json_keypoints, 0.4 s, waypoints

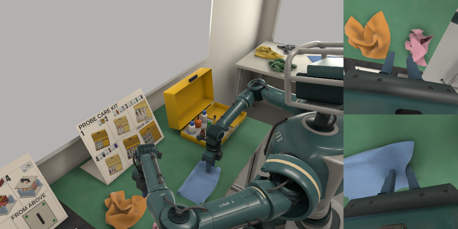R 402 -64 813, 1 4 -100, 3 -100 -4, 27. L 445 323 955, 1 0 -100, -100 0 -1, 30. Base. Camera -7 807 1753, 49 -67 -56, -81 -59 0
{"right": {"points": [400.4, -68.0, 932.9, 401.1, -39.8, 813.9, 402.4, -87.2, 812.1]}, "left": {"points": [443.8, 323.6, 1075.3, 419.8, 323.2, 955.1, 470.0, 322.9, 955.5]}, "base": [0.0, 0.0, 0.000]}

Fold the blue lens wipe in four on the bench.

{"right": {"points": [400.1, -65.2, 928.7, 400.7, -36.8, 810.2, 401.8, -79.2, 807.7]}, "left": {"points": [444.4, 324.0, 1074.9, 420.3, 323.5, 954.7, 470.5, 323.3, 955.1]}}
